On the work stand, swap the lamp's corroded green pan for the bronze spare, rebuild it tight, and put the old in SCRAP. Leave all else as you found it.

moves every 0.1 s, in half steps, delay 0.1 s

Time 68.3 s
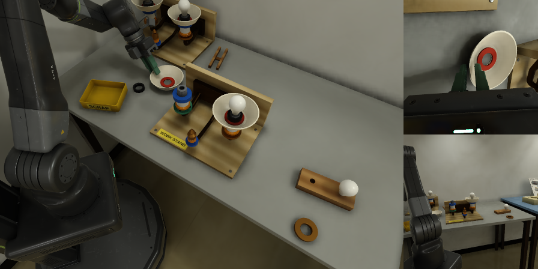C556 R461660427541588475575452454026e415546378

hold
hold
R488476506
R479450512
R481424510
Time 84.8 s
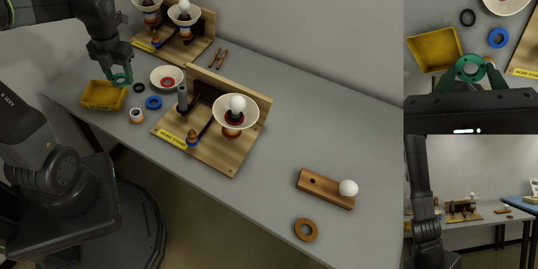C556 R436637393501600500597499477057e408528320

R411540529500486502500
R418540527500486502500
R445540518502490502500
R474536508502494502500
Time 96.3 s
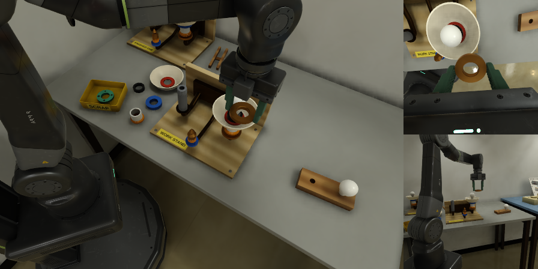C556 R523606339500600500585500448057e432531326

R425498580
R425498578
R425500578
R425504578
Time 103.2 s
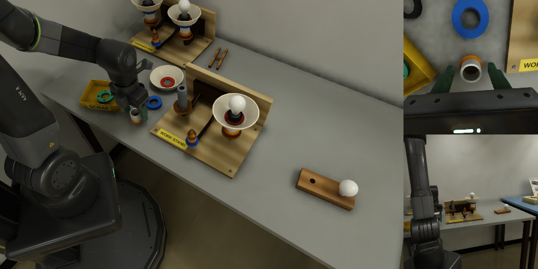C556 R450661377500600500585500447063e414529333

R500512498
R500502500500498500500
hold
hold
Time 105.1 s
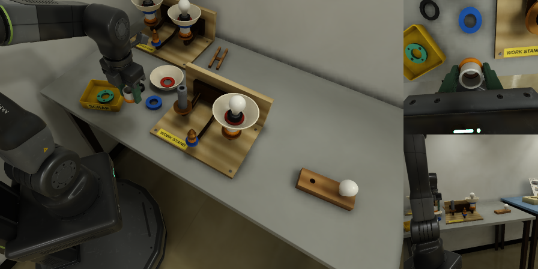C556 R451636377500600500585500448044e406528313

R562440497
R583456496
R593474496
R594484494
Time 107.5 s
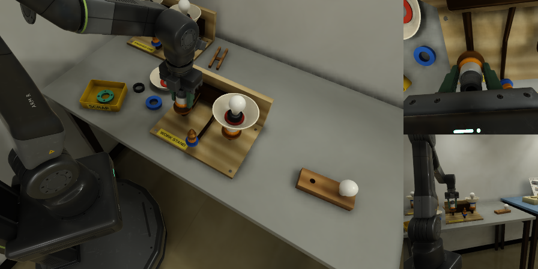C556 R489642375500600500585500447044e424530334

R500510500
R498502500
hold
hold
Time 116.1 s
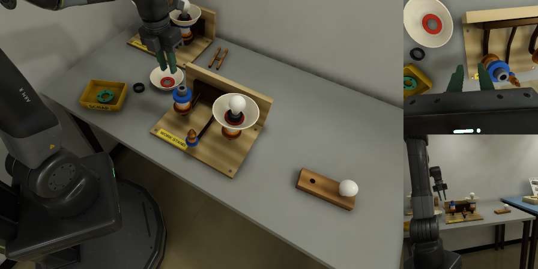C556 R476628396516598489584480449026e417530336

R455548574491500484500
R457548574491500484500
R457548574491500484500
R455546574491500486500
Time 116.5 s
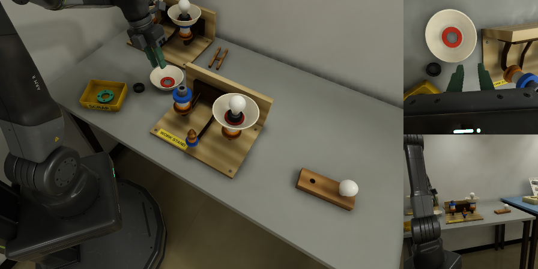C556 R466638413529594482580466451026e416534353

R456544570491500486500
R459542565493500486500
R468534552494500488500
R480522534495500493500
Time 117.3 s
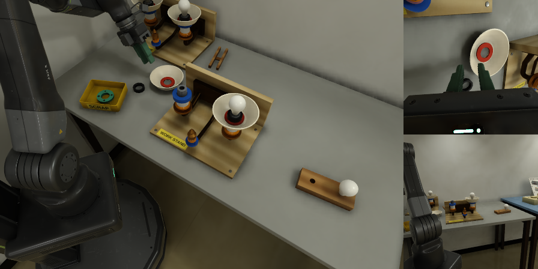C556 R456649430540588475575453453026e412543373

R508516493
R515532489
R518538485
R518538485
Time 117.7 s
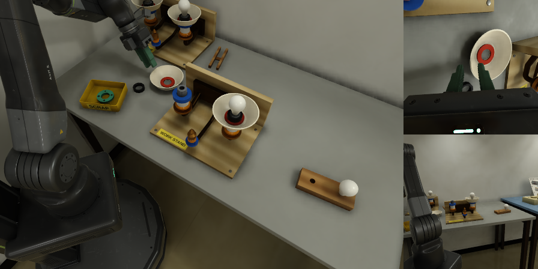C556 R458655428540588475575453454026e414545375

R515532489
R510522492500498498474
hold
R500502498
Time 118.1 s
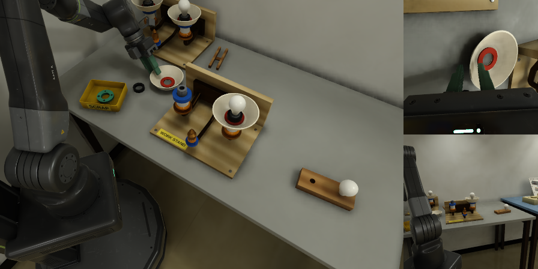C556 R461660427541588475575452454026e415546378

hold
R500500498
hold
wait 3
R500478498
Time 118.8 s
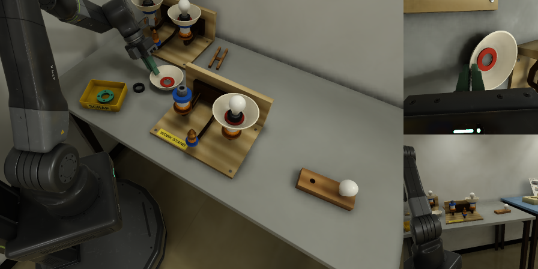C556 R461660427541588475575452454004e415546378

R500452498
R500426498
R500412500500500500500
R500406498
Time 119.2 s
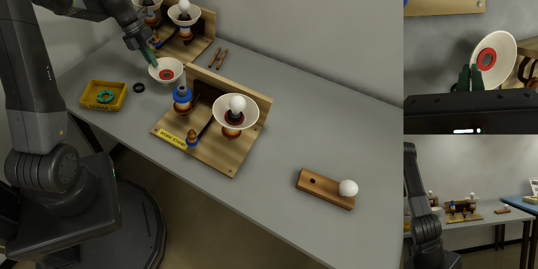C556 R461648427541588476575453454004e414543372

R501406494
R506408481
R515414462
R524430440
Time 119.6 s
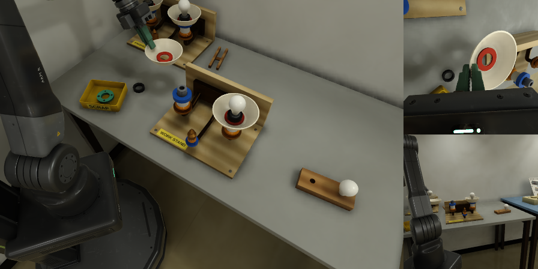C556 R462625423540588476575453454004e413536357

R530450423
R531470415
R532484411
R532490411
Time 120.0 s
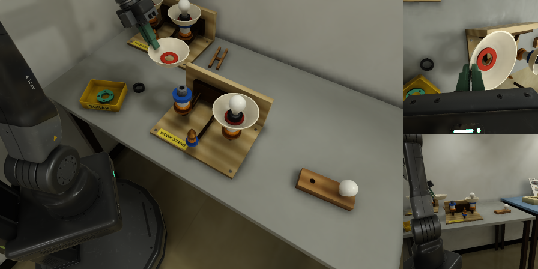C556 R468618407540588476575453454004e413532345

R532490411
R532490413
R530492419
R521504443
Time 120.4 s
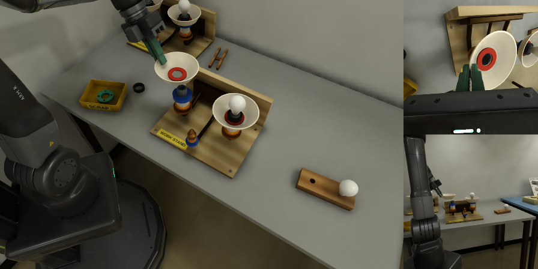C556 R476616388540588476575453454004e412529330

R511514468
R505512487
hold
hold
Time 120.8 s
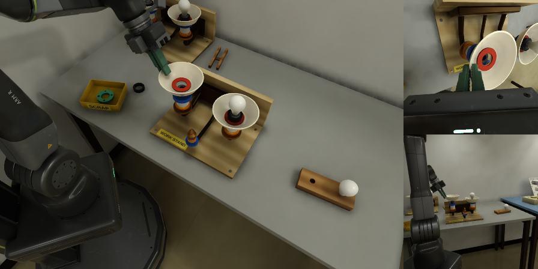C556 R478619382540588475575453454004e411528325

hold
R500510500
R500520500
R500522500
R500522498
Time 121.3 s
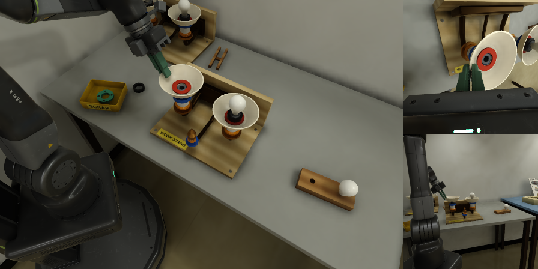C556 R478622382540588475575453454004e411529327

R500522498
R500518498500500500522
R500510500
hold
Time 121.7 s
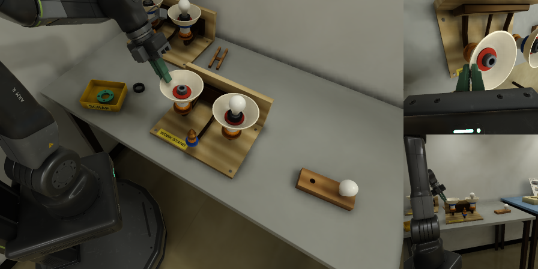C556 R478626382540588475575453454004e412529329

R500502498
hold
hold
hold
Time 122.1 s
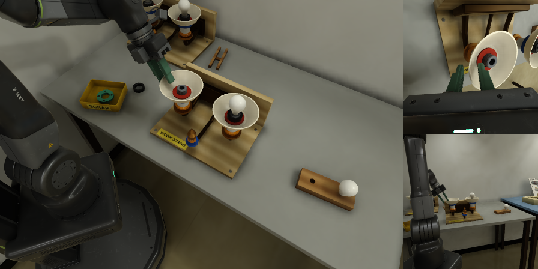C556 R478626382540588475575453454026e412529329

hold
R491478504
R479462514502500500525
R460472532506500510500
R444492549510500519500
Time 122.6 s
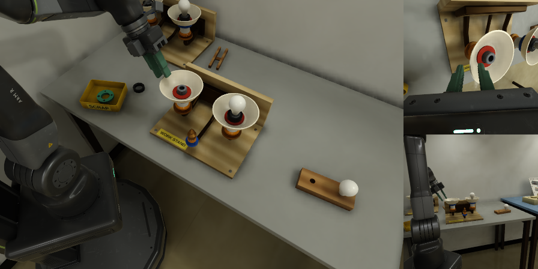C556 R473621385538590477576456453040e411528327

R437514562515500524500
R435532563518502529500
R434540565518502531500
R436544566518500529500
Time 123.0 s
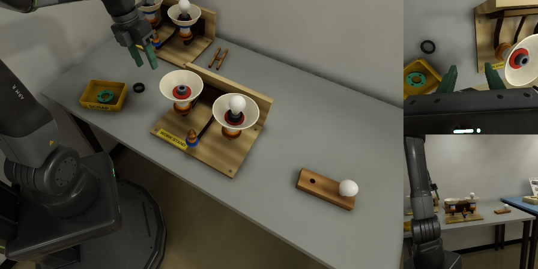C556 R459626399519597488583478449051e412529332

R442556559517500526500
R450568550515500524500
R463578537513500517500
R477582521508500512500
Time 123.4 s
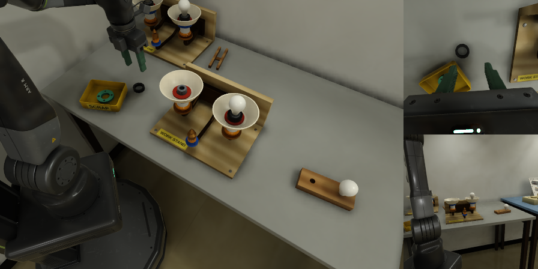C556 R448641411503600498585497447051e413531342

R490568508
R498548502
R498524498502500500500
hold
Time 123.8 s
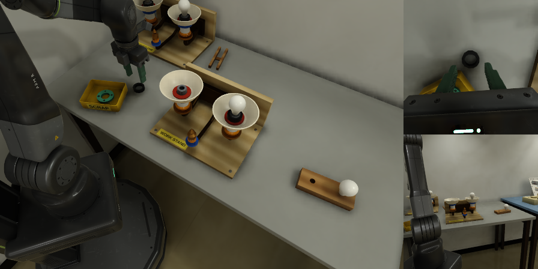C556 R446652412500600500585500447051e415533349

hold
hold
R500514498500506500500
R500530498500510500500
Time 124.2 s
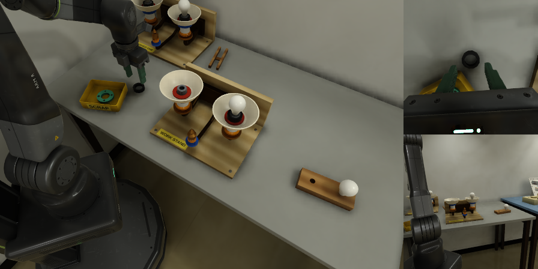C556 R446653412500600500585500447051e415533349

R500540498500508500500
R498540498
R498534498
R500522500500500500484
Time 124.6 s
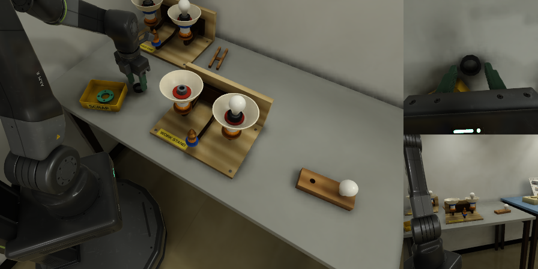C556 R446662412500600500582500443051e417535356

R500512498
hold
R500498498
hold
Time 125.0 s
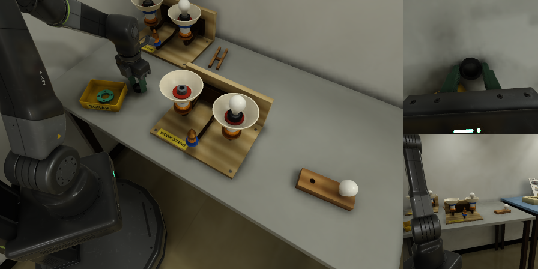C556 R446664412500600500582500443040e417536358

hold
R500498498502498500493
R500498498502498500504
R500500498500500500500
hold
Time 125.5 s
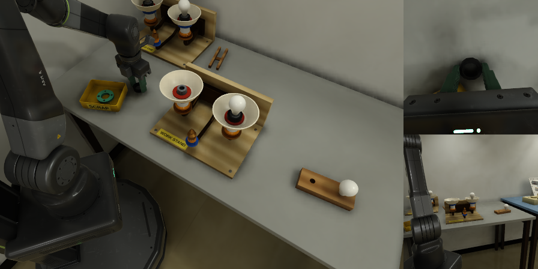C556 R446664412500600500583501444040e417536357

hold
hold
R500474498
R500448498
R498424498
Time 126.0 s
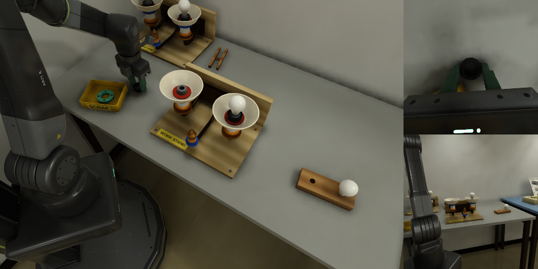C556 R446662412500600500583500444040e417535356

R500410500
R500402498500498500500
R501400496
R508400492
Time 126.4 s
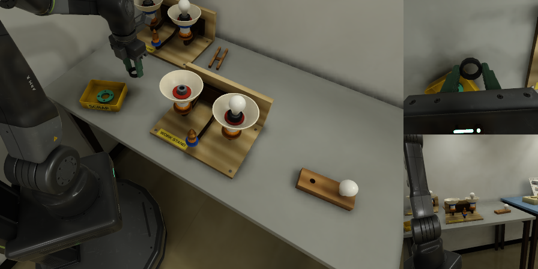C556 R446643412500600500583500444040e414531343

R518406485500498500500
R536422469
R554440453498498500500
R566464441
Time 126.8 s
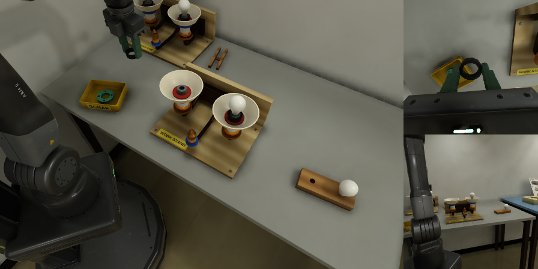C556 R452621407500600501584501445040e412529329

R574484435
R576494433
R576498433500498498500
R576500433
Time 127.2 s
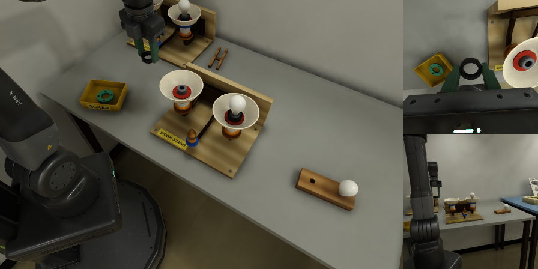C556 R468617393499600500584501446040e412528325

R576500433
R574504436498498500500
R566512443
R543524463
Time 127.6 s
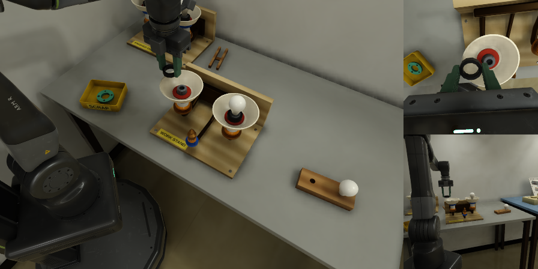C556 R485617379499600500585501447040e416529326

R518532482
R505522495
hold
R498502500
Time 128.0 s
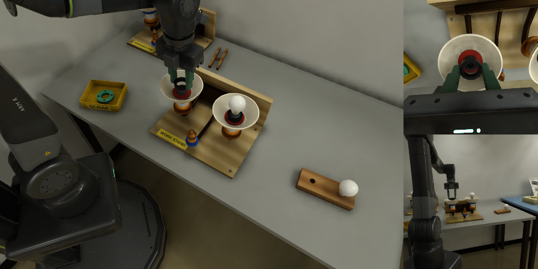C556 R489622375500600500585500447040e418529328

hold
hold
R500506500
R500516500
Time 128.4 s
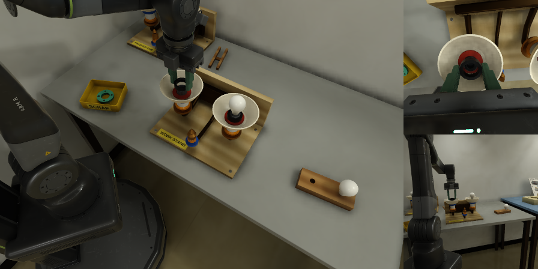C556 R489623375500600500585500447040e418529328

R498520500
R498516500
R498508498
hold
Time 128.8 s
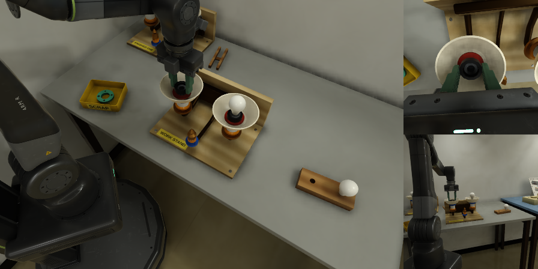C556 R489626375500600500585500447040e419529329

hold
R498502500500534500490
R500502500500572500500
R500502500500592500500
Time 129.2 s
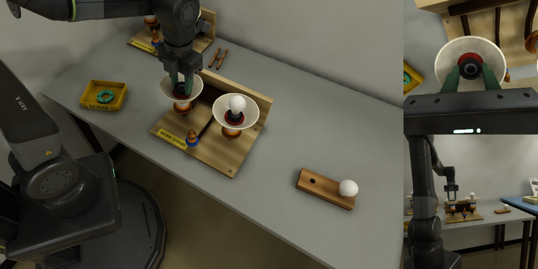C556 R489626375500600500568500427040e419529329

R500502500500604500500
R500502500500610500500
R500502500500610500500
R500502500500610500500
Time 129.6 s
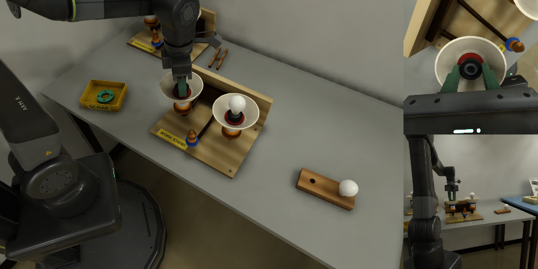C556 R489627375500600500504500400040e419529329

R500502498500612500500
R500502498500612500500
R498502498500610500500
R498502498500610500500
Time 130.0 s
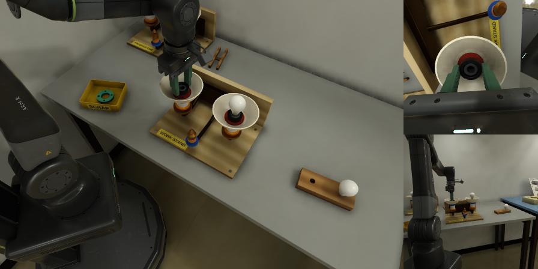C556 R489627375500600500429500430040e419529329

R498502498500610500500
R498502498500610500500
R498502498500610500500
R498502498500600500500
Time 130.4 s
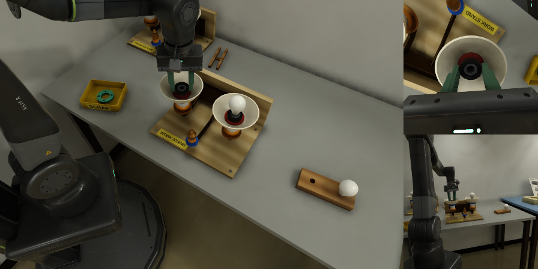C556 R489627375500600500401500516040e419529329

R498502498500582500510
R498502498500546500500
R498502498500508500500
R498502498500460500500
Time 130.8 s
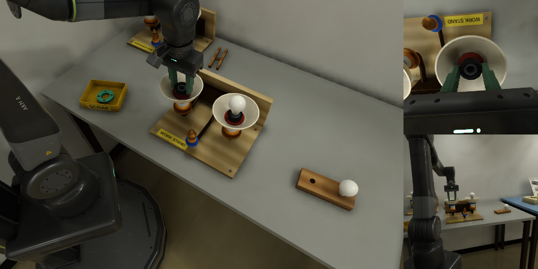C556 R489627375500600500414500551040e419529329

R498502498500422500500
R500500500500402500500
R500498500500394500500
R500498500500390500500
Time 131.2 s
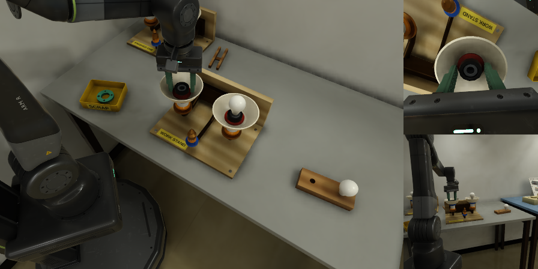C556 R489627375500600500400500493050e419529329

R500498500500390500500
R500498500500392500500
R498500498500392500500
R498500498500390500500
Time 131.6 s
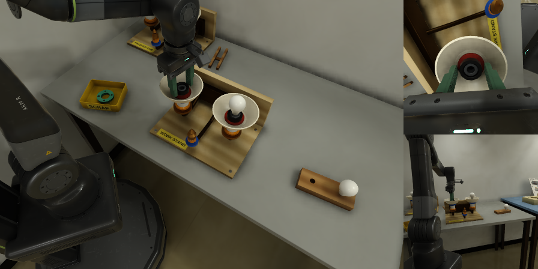C556 R489627375500600500447500415050e419529329

R500498500500390500500
R500498500500392500500
R498500500500392500500
R498500498500390500500
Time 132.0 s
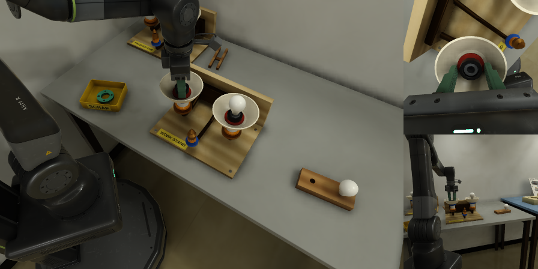C556 R489627375500600500528500404050e419529329

R500498498500390500500
R500498500500392500500
R500500500500392500500
R498500500500390500500
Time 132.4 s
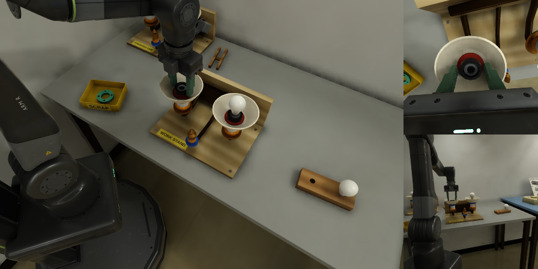C556 R489627375500600500590500456050e419529329

R498500498500390500500
R500498498500390500500
R500498498500392498500
R500500500500392498500
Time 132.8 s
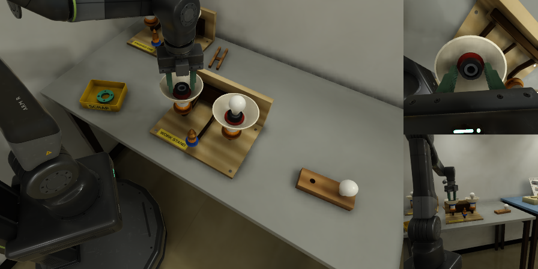C556 R489627375499600500596501528050e419529329

R498500500500390500500
R500500500500390500500
R500498498500392500500
R500498498500392500500
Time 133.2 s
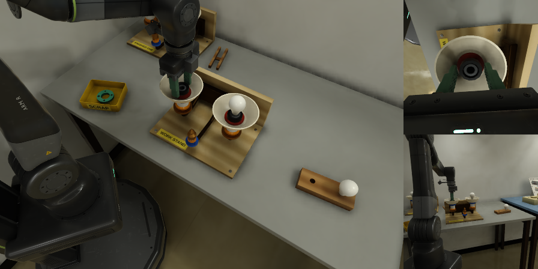C556 R489627375500600500543500590050e419529329

R498500500500392500500
R498500500500396498500
R500498500500408498482
R500498498500442500500
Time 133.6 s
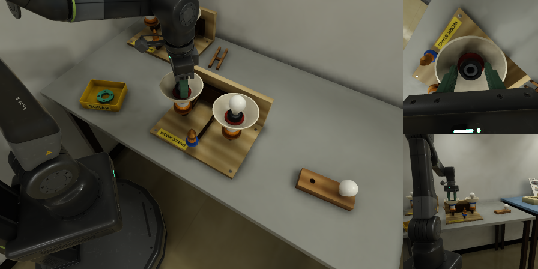C556 R489627375500600500466500594050e419529329

R500500498500478500500
hold
R498500500500500500500
hold
hold
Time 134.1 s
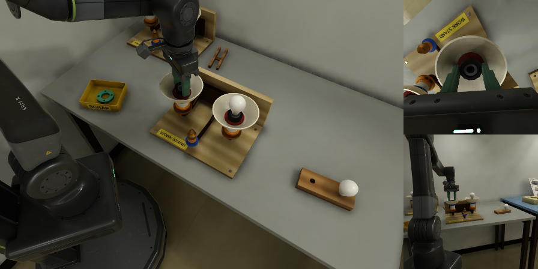C556 R489627375500600500449500586040e419529329

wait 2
R500500500500520500500
R500500500500544500500
R500500498500572500500
R500500498500596500500
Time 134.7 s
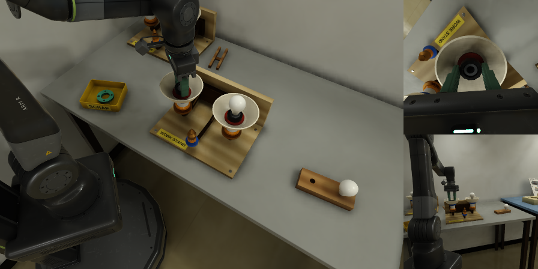C556 R489627375500600500480500598040e419529329

R498500500500606500500
R498500500500610500500
R498500500502610500500
R498500498502610500500
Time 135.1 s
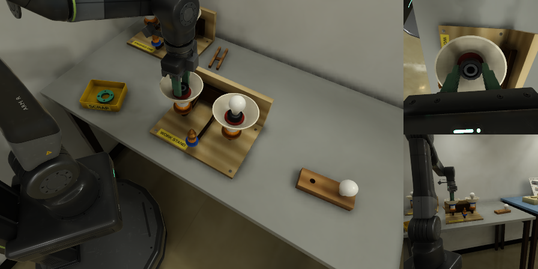C556 R489627375500600500550500587040e419529329

R498500498500608500500
R498500498500608500500
R498500498502610500500
R498500498500610500500
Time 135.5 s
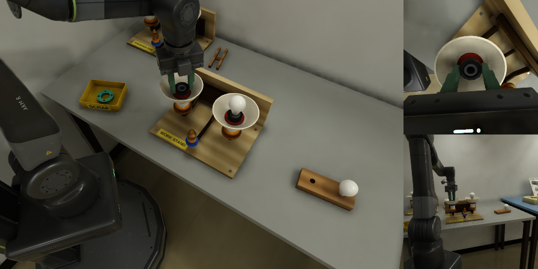C556 R489627375500600500598500522040e419529329

R498500498500610500500
R498500498500610500500
R498500498500608500500
R498500498500608500500
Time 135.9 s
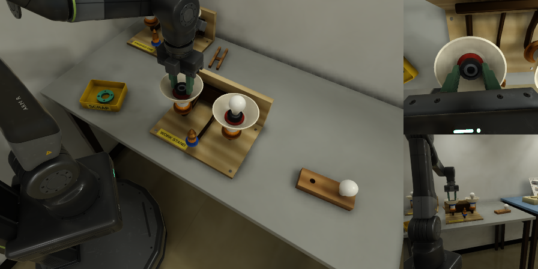C556 R489627375500600500575500434040e419529329

R498500498500610500500
R498500500502610500500
R498500500502610500500
R498500500500610500500
